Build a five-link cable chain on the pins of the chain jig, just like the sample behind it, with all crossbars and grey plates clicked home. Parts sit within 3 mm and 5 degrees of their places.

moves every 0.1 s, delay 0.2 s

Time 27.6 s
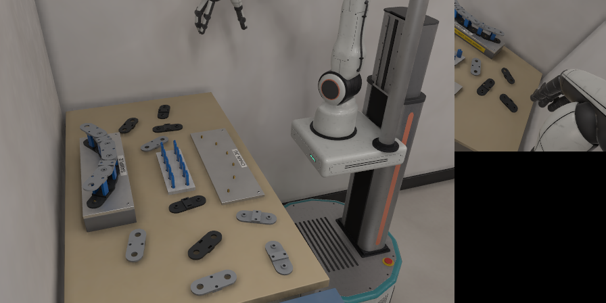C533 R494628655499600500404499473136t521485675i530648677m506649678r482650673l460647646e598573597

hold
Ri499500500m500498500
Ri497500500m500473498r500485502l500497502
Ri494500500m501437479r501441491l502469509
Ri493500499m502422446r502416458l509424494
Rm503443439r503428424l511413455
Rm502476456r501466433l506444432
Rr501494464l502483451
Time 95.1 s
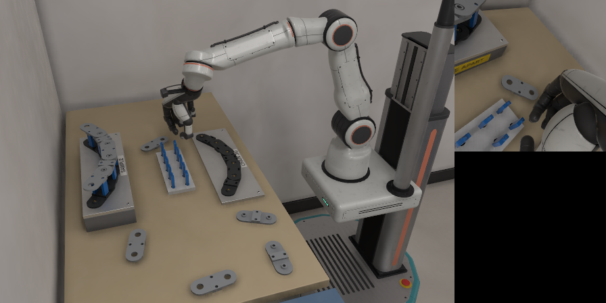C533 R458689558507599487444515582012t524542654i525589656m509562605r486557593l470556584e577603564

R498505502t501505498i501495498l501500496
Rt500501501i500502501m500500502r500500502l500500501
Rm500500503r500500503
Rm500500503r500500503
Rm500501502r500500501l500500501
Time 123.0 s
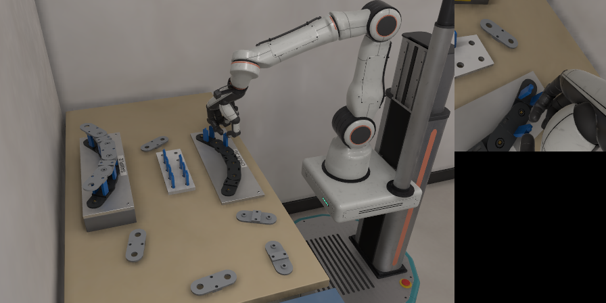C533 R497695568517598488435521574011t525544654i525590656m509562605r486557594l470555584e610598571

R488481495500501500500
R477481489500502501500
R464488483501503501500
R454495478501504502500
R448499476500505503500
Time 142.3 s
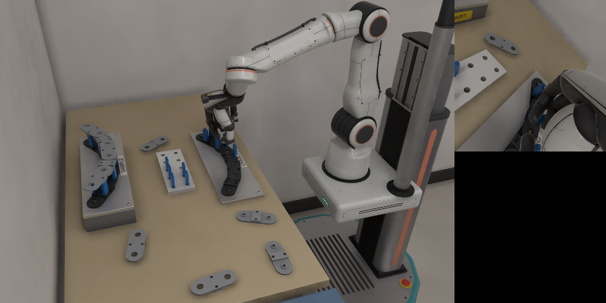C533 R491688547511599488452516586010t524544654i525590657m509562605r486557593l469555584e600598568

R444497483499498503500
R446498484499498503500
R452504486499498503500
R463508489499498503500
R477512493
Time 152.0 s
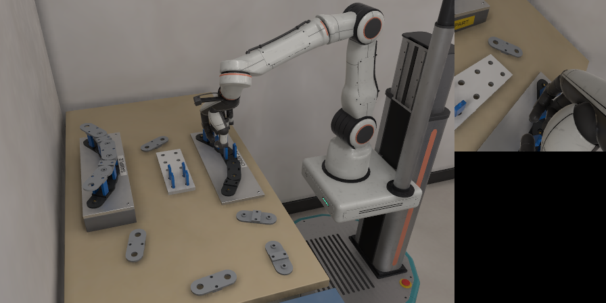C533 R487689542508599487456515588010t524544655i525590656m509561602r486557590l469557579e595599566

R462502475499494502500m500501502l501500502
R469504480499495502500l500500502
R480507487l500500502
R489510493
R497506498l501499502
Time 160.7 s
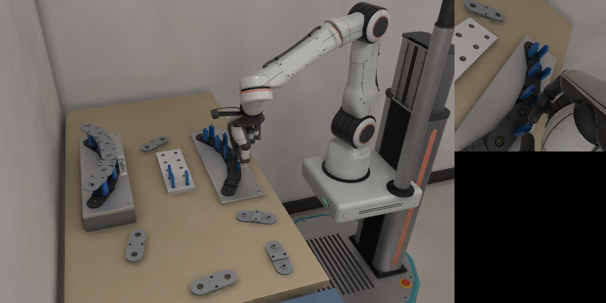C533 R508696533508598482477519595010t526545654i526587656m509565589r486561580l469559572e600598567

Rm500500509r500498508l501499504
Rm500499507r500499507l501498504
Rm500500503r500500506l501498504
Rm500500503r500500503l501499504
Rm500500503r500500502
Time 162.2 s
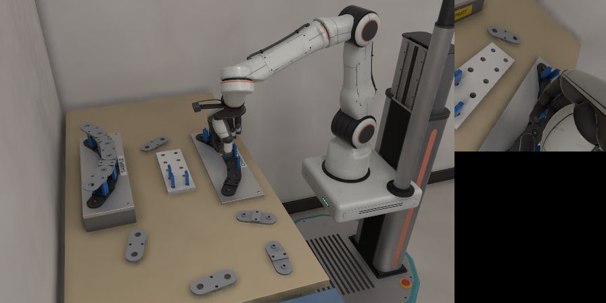C533 R491688530509598485467517593011t525544655i525590657m509562605r486557594l469555584e589600561

R445499492500490503500
R453503493500491503500
R462508494500493503500
R476512496
R489513498499499503500
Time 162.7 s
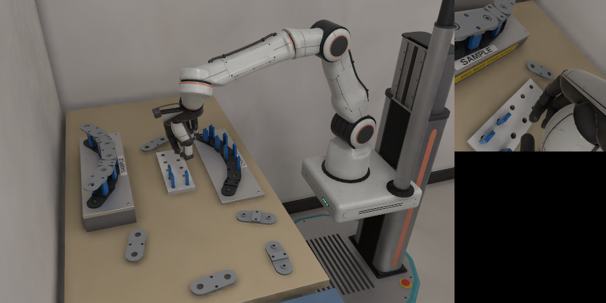C533 R461687525510599488450515585011t525544655i525590657m509562605r486557594l469555584e568608552

R497507500
hold
hold
hold
R501505500
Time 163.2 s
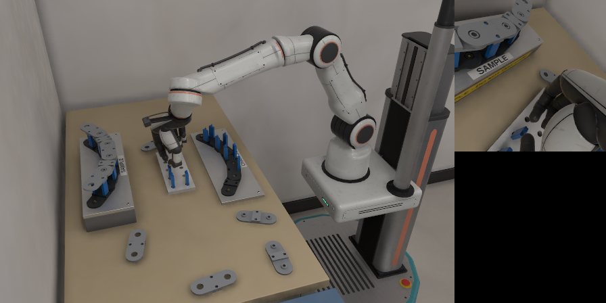C533 R454692524508599488447514584011t525544655i525590657m509562605r486557594l469555584e564611550

R502509500499499500500
R502511501
R501509501500499501500
R500506501
R501501501500500500500
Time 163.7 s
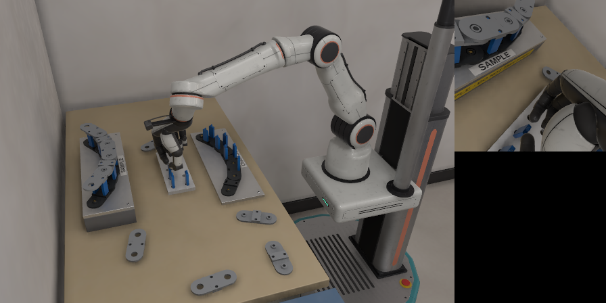C533 R454696524508599487446515583011t525544655i525590657m509562605r486557594l469555584e564610551

hold
Rt500503500i501497500
Rt500505500i501494500
hold
Ri500494500
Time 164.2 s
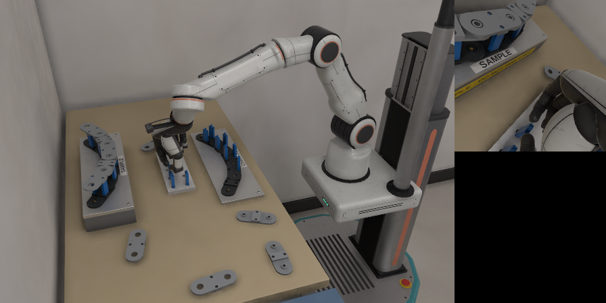C533 R454698524507599488446514583010t525545655i525589657m509562605r486557594l469555584e564610550

Rt500499499i500498498
Rt500503498i500496497m500500497r500500497l501501498
Rt500506496i501494496m500499495r500500496l501501496
Rt501506498i501496498r500500496l502501496
Rt501505499i501496499m500500495r500500496l501501496
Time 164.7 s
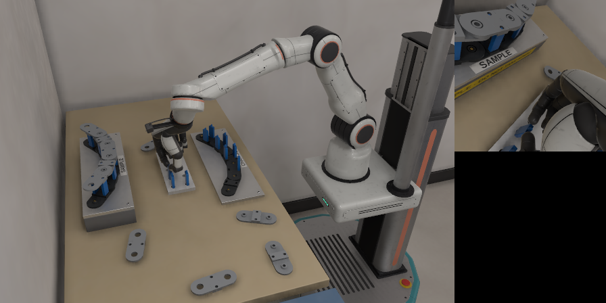C533 R454697524507599488446514583005t525547654i525584656m509562605r486557593l469555584e564610550

R501495501m500500495r500500496l501501497
R501491501t501505498i501495498r500500496l500500497
R500488501t501507497i501493497m500500496r500501496l500501497
R501489501t501508497m500500496r500501496l500501497
R501494500m500500496r499501496l500501497
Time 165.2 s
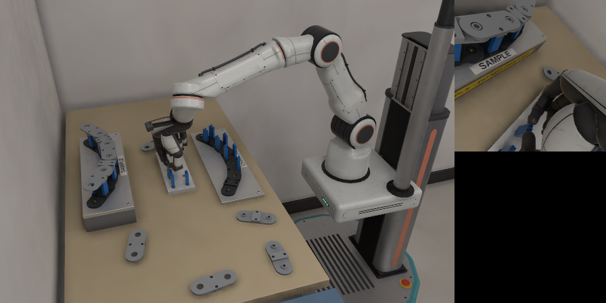C533 R454696524507599488446514583003t524548654i526584656m509562596r486557587l470557578e564610551

R501497500m500501496r499501497l500501497
Rr499501497
hold
Rm500501499r500502498l500501499
R506495502500502500500
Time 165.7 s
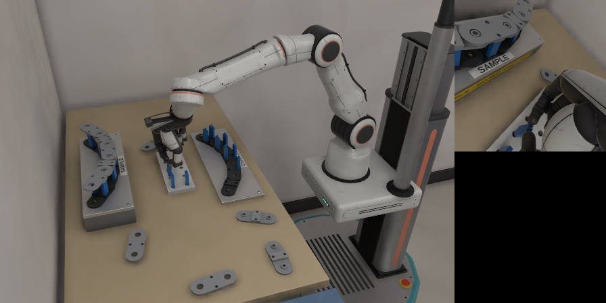C533 R454693524507599488446514583004t524548655i526583656m509563590r486558581l469559573e564610551

R513492503500503500500
R524492505499506499500
R535495507499510498500
R545496509499513497500
R552496511500514496500
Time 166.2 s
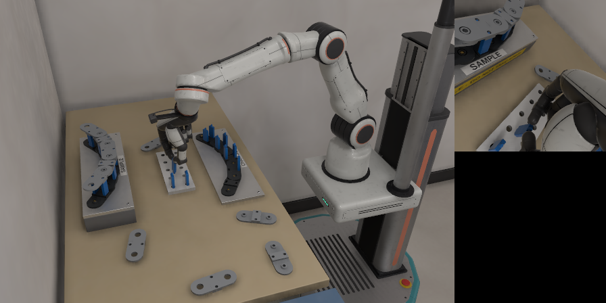C533 R460691525507599487450515585004t524548655i526583656m509564590r486560580l469560572e568608552

R555496512500515496500
R555496511499515496500
R549499510499514496500
R540502508500513495500
R527507505500508496500
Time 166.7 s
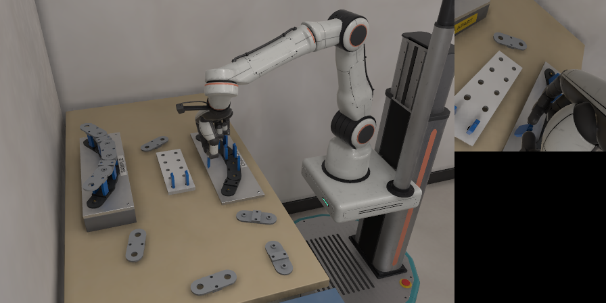C533 R487689530507598482475519595004t524548655i526583656m509564590r486560580l469560572e585601559

R515509503
R507507502
Rt503508496r499501499
hold
hold
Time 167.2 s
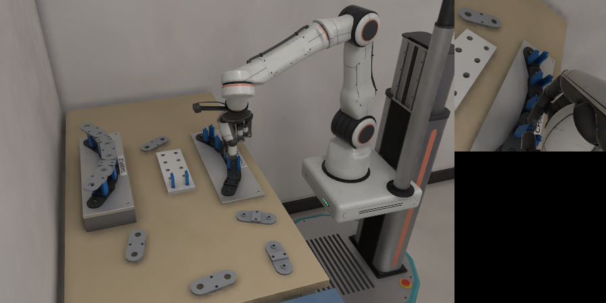C533 R500692532508598481488520597004t524548655i526583656m509564590r486560580l469560572e592599563

R500502502501501499500
R500504502t501507497i500494498r500501500
R499505501500501499500t501505498i500497499
R500504501t501504498m500500501r500500501l501499501
R501504501r500499502
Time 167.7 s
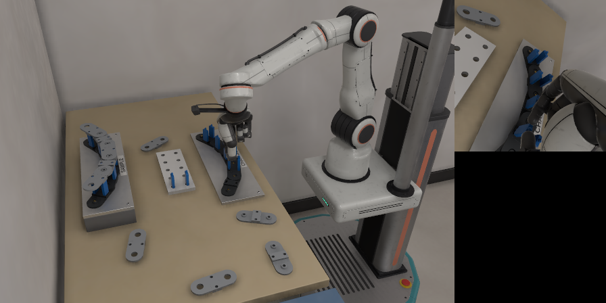C533 R500693532509598482489519597004t525548655i525584657m509564590r485561579l469560572e591600562

R501504501m500500502l501499502
hold
hold
R501503500t501506498i500496499
R501505500t501509496i501493497m500500499r500501499l501500499
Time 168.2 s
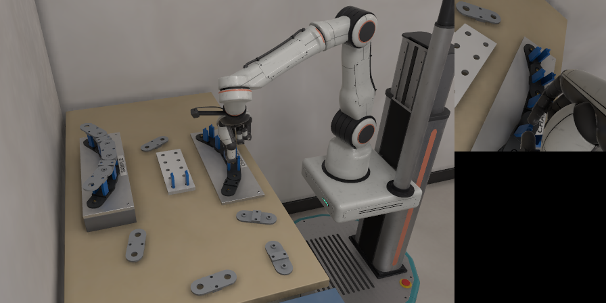C533 R500695532509598481490520598005t525548654i525583657m509564591r486560582l469558574e590600561

R502507501500499500500t502510496i502492497l500501499
R502509501t502511496i501491496m500500498r500501498l500501498
R502509501
Rt501511497i502490496
R501504500
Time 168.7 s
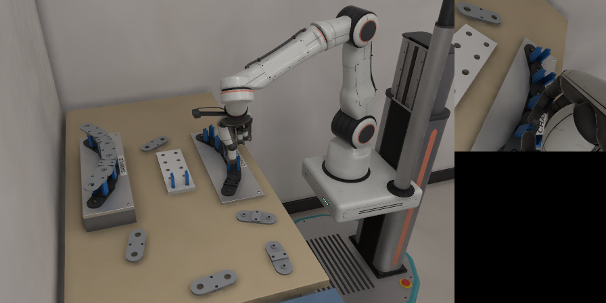C533 R500696532508598482488519597005t524548653i525583656m509564590r486561580l469559573e590600562

R500500500t501508498i502492497
R500499500t500503499i500497499
Rt500499499i499500499
Rt500498499i499501499
Rt501497500i500503500
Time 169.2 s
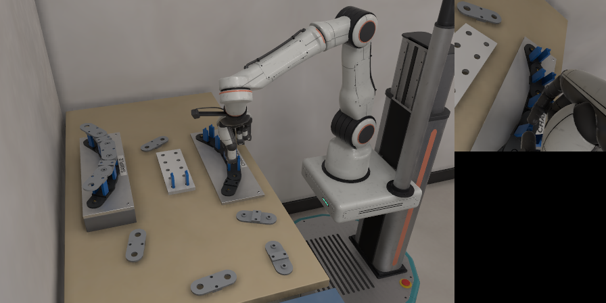C533 R500695532509598482489519597004t524548654i526583657m509564589r486561580l469559572e590600561

Rt500497500
Ri499504500
hold
Ri499503500
Ri499503501
Rt500501500
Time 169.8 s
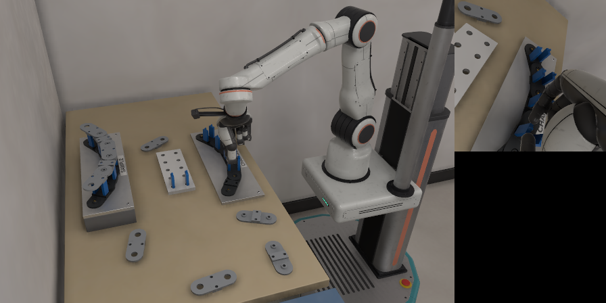C533 R500695532509598482489519597009t524544653i525586656m509564589r486561580l469559572e590600561

Rt500501500
Ri499503501
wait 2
R500493502
R499487501
R491484497500496501500i500502500m500499503r500499502l500499502
R481486492500492502500t500499501i500500499m500499508r500498506
R470492485500488502500m500499508r500498505l501497507
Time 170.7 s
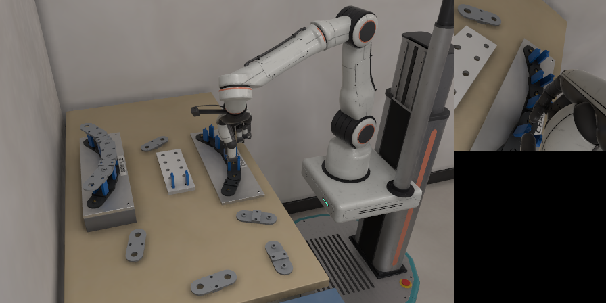C533 R500693532509598482489519597010t524545653i525590657m509564589r486561580l469559572e590600562

R460497481501485503500i500499500m500500509r500498510l501499504
R456499479501483504500m499500508l501498507
R457499479500482505500m500500503r500499507l501499506
R463501482500484504500m500500503l501498504
R471504486500487504500m500500503l501500502
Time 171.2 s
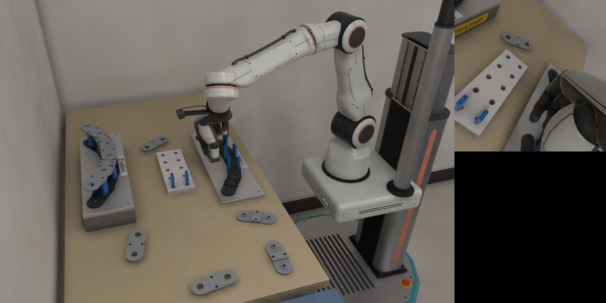C533 R482689524510599486465517592011t524544654i525590656m509562601r486557590l469557579e580603556

R482507492499493504500m500500503l501500501
R491509496
R496506499l500500501
R499501500499500501500
hold
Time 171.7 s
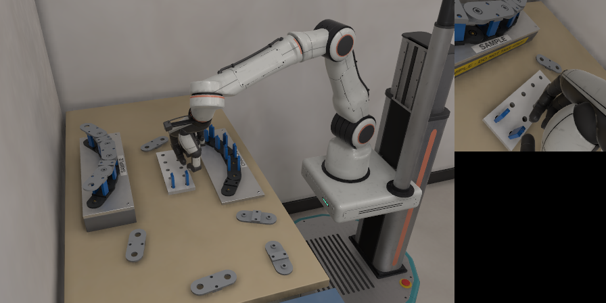C533 R468692517508599488447514584011t524544654i525590657m509562605r486557593l470555584e573606551

hold
hold
hold
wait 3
R502503501500499500500
R502508501501498500500
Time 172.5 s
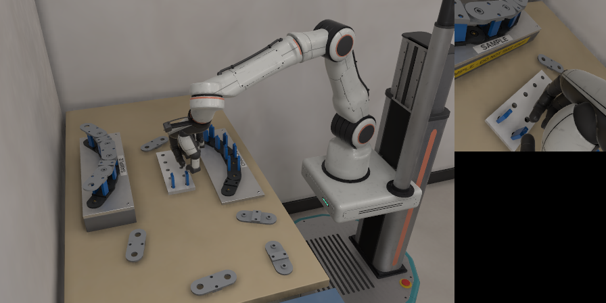C533 R468693516507599487447515584011t524544654i525590657m509562605r486557593l470556584e573606551

R502510500
R501510500
R501506501
hold
hold
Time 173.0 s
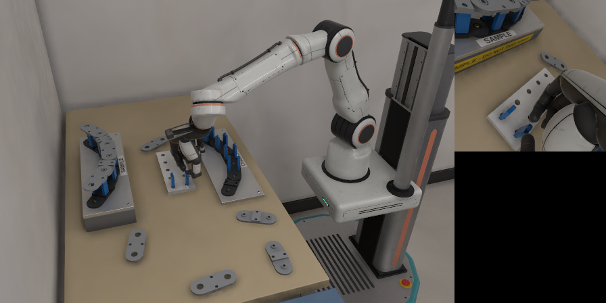C533 R468697516508599489446514583011t524544654i525590657m509562605r486557593l470556584e572606551

Rt500503500i500497500
Rt500505500i501495500
Ri501495500
Rt500503500i501495500
Rt500498500i500499500
Rt500501499i500497498m500500499r500500499l500500499
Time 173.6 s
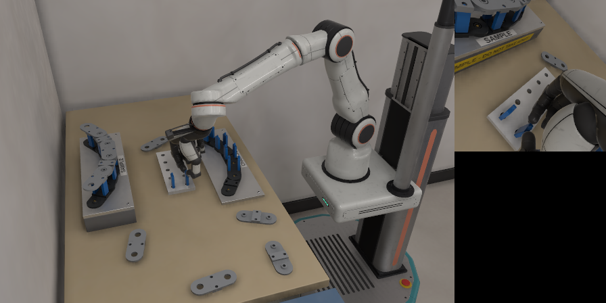C533 R468697516508599488446514583005t524548655i525586657m509562605r486557593l470556584e572606551

R501499501m500500496r500500496l501501497
R501495501t501504498i501496498m500499495l501501496
R501490501m500500495r500500496
R500488501t500504499m500500496r500501496l500501497
R500490501i500497499m500500496l500501497
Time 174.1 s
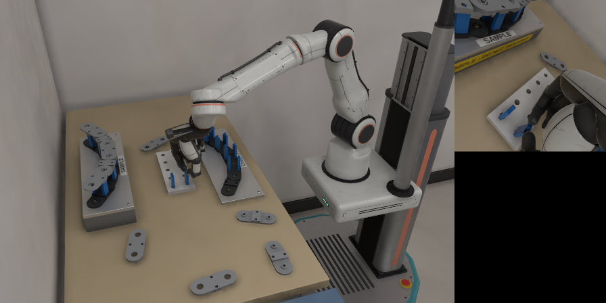C533 R468696516508599488446514583004t524548654i526583656m509562601r486557590l470556581e572606551

R501494501t501505498i500496499m500500496r500501496l500501497
R501497501t501506498i500495499m500500496r500501497l500501497
Rt502507497i501494498m500501497r500501497l500501497
Rt501508497i501493497m500501497r499501497l500501497
R501498501m500501497r499501497l500501497
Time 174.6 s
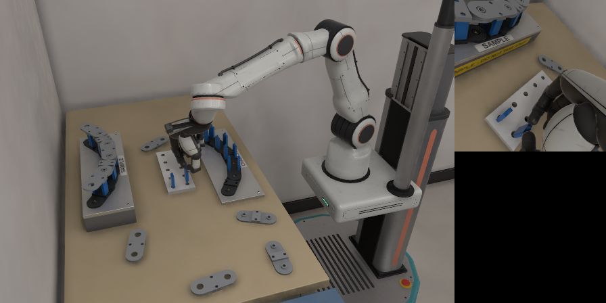C533 R468693516508599488446514583003t524548654i525583657m509562594r486558585l469558576e573606551

R505495501499501500500m500501497r499501497
R510492500499503500500m500501497r500502498
R520493500500509500500
R529495499501514500500
R539496498501518500500
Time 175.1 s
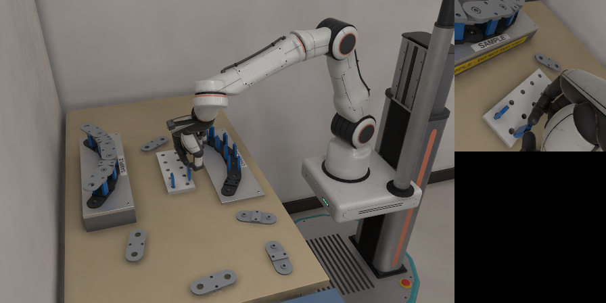C533 R471691516507599487449515585004t524548655i525583657m509564590r486560581l469559573e575605552

R547496499500521499500
R550495499500523498500
R549496498500523498500
R540499498501520498500
R531503499501516497500
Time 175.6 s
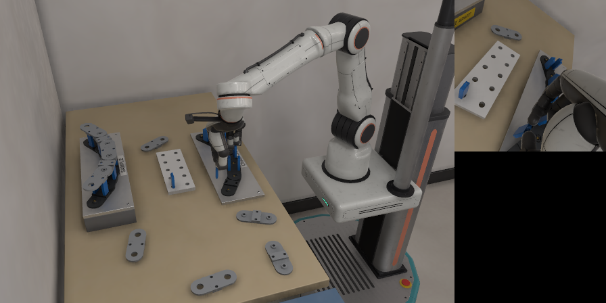C533 R492689515502599486480514597004t524548655i525583657m509564589r486561580l469559573e583602554

R520507500500509497500
R512510501
R505506500
hold
R501499501
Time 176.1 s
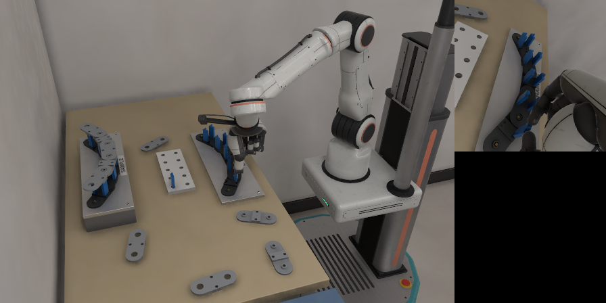C533 R506692514500599486504514599004t524548655i525583657m509564589r486561580l469559573e587601555

hold
R501500501
R500502501499502500500
R499504501499503500500
R500505501
R500505501500501500500
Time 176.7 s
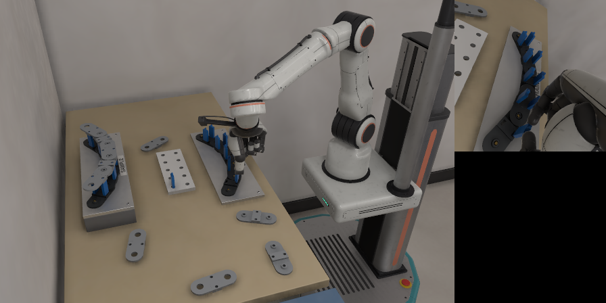C533 R506692514501599486505514599004t524548655i525583657m509564589r486561580l469559573e587601555

R500504501t502509496r500501499l500500499
R500503501
R501502501
hold
hold
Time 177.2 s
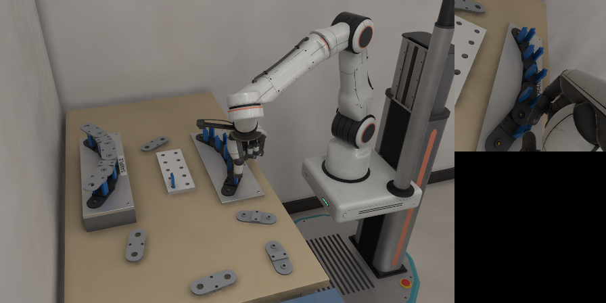C533 R506695514501599485507515599004t524548654i525583657m509564589r486561580l468559572e586602554

R501503501t502510496i501492497l501500500
R501506501500501500500t503511495i502490496
R502508501
R502510501500501499500
R501509501500501499500
R501508501t501512497i501490496
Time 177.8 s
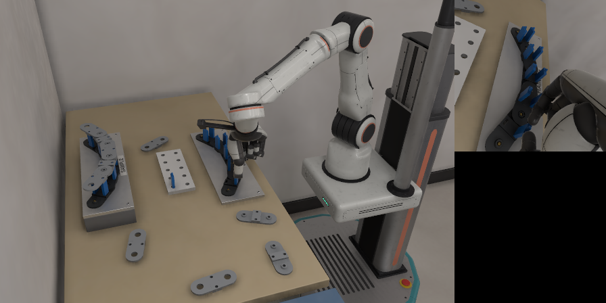C533 R506695514500599485508515599004t524548654i526583656m509564589r486561580l469559572e586601554

R500504501
R500500500t501509498i501492497
R500499500t501503499i501497499
Rt500499499i500500499
R500500501t500498499i500501499
